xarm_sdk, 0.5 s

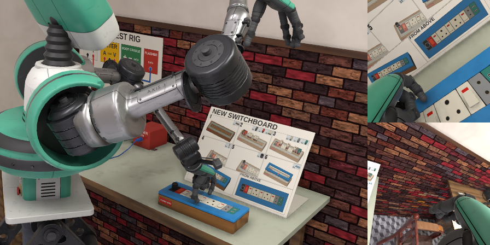R 474 -148 607, 0 0 -100, 100 0 0, 96, tips 15 -12 123, 21 106 124, 4 106 125, -13 107 122, -28 104 102. L 480 134 58, -1 -1 -100, -84 -54 1, 41, tips 14 -9 117, 14 -85 118, 6 -44 74, -10 -40 66, -22 -39 59. Base. Camera -129 -1068 744, 38 87 -31, 92 -38 6
right.set_servo_cartesian([474.1, -147.6, 606.8, 179.9, -0.1, 90.0])
right.set_gripper_position(850)
right.move_thumb(14.9, -12.0, 123.1)
right.move_index(21.1, 105.7, 124.2)
right.move_middle(3.9, 106.3, 125.3)
right.move_ring(-12.5, 106.7, 121.6)
right.move_little(-28.1, 104.4, 102.2)
left.set_servo_cartesian([480.0, 134.4, 58.4, 179.5, 0.0, -57.2])
left.set_gripper_position(359)
left.move_thumb(14.4, -8.6, 117.2)
left.move_index(14.3, -84.8, 117.8)
left.move_middle(6.3, -43.6, 74.0)
left.move_ring(-9.9, -40.3, 66.2)
left.move_little(-21.7, -38.8, 59.2)
base.move(0.0, 0.0, 0.0)

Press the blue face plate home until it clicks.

right.set_servo_cartesian([474.7, -147.4, 606.6, 180.0, -0.1, 90.0])
left.set_servo_cartesian([479.5, 134.6, 58.4, 179.3, 0.1, -57.2])
left.set_gripper_position(360)
left.move_thumb(14.6, -8.6, 117.4)
left.move_index(14.5, -84.9, 118.0)
left.move_middle(6.3, -43.5, 73.5)
left.move_ring(-9.9, -40.4, 66.4)
left.move_little(-21.3, -38.8, 58.7)
